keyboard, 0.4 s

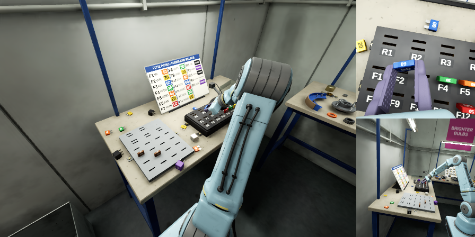R 166 461 688, -54 68 50, 53 -18 83, 28. Base. Head -38 38. Camera 561, 0 62 78, 100 0 0

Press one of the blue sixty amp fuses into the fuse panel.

> d29 f6 w5 i1 e15 j15 x28
